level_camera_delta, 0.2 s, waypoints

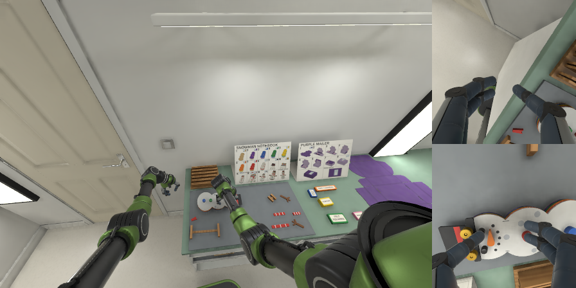R 65 937 462, -12 99 0, -99 -12 -8, 63, tips 0 -40 139, 12 40 141, -12 40 141. L -292 901 516, 0 100 0, 88 0 47, 28, tips 0 23 145, 12 -22 147, -12 -22 146. Base. Camera 1850, 0 68 74, 100 0 0

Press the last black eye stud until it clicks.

R501508498499500502502t500498502i500500500m500500500 L500500501500500500501t500500500i500500500m500499501 B500500500
